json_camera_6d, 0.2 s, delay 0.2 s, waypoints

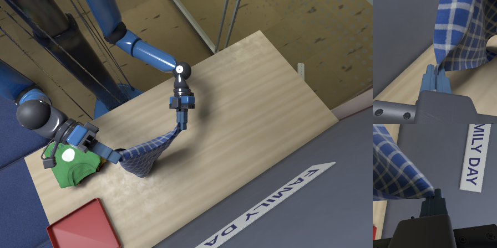R -197 94 572, 81 53 25, 41 -21 -89, 2. L -17 12 833, 0 100 6, -81 -3 59, 5. Base. Camera 993, 0 -29 -96
{"right": {"position": [-0.197, 0.094, 0.572], "rotation": [0.420, -0.823, 0.383, 0.406, -0.208, -0.890], "gripper": 0.002}, "left": {"position": [-0.017, 0.012, 0.833], "rotation": [-0.592, 0.047, -0.804, -0.806, -0.032, 0.592], "gripper": 0.005}, "base": [0.000, 0.000, 0.000]}

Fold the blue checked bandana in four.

{"right": {"position": [-0.196, 0.100, 0.579], "rotation": [0.359, -0.829, 0.428, 0.413, -0.270, -0.870], "gripper": 0.001}, "left": {"position": [0.016, -0.007, 0.800], "rotation": [-0.722, 0.153, -0.675, -0.689, -0.061, 0.723], "gripper": 0.002}, "base": [0.000, 0.000, 0.000]}
